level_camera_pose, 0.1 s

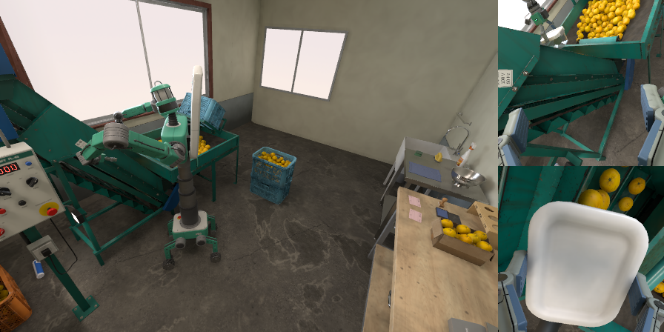R -1115 897 1748, -5 99 -16, 30 16 94, 106. L -890 735 1178, -18 48 86, 95 30 3, 116. Base. Camera 1045, 4 53 85, 100 -7 0
R221724687495599484530516594106 L278684544482548586595530503116 B500500500

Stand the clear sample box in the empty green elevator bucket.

R214730684492599488544515589096
